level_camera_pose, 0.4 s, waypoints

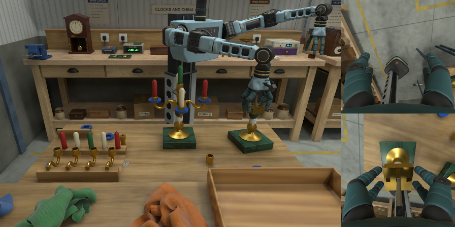R 361 395 937, -1 100 1, -96 -1 -29, 66, tips 18 -41 131, 19 41 131, -19 41 131, -19 -41 131. L 846 243 1446, 0 100 0, -14 0 -99, 112, tips 19 66 131, 19 -66 131, -19 -66 131, -19 66 131. Base. Camera 574, 0 42 91, 100 -1 0
R590599484499600501404499471066t500500500i500500500m500500500r500500500 L711561612500600500486500401112t500500500i500500500m500500500r500500500 B500500500

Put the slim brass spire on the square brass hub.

R584570483499600501404499471066i500501500m500501500
